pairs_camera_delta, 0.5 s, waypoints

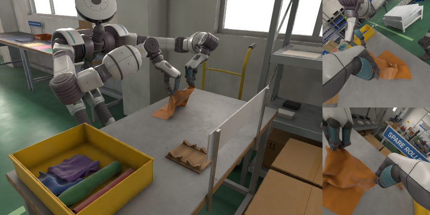R 52 -84 1235, -2 91 42, 89 21 -41, 0, tips 18 58 151, 27 69 156, 5 60 154. L 181 -153 1385, -1 91 42, 72 -28 63, 0, tips 21 -53 154, 28 -70 155, 5 -62 154. Base. Camera 1465, 1 -91 -42

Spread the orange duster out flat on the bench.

R: position x=+40 y=+61 z=-7 rotation rx=-0.3 ry=+5.7 rz=+2.4 thumb thumb_x=+7 thumb_y=+23 thumb_z=-11 index index_x=+2 index_y=-23 index_z=-9 middle middle_x=+2 middle_y=-9 middle_z=-5 | L: position x=+40 y=+62 z=-7 rotation rx=+0.0 ry=-2.3 rz=-1.3 thumb thumb_x=+4 thumb_y=-31 thumb_z=-14 index index_x=+1 index_y=+21 index_z=-9 middle middle_x=+1 middle_y=+9 middle_z=-5 | base forward=+0 left=+0 turn_left=+0.0
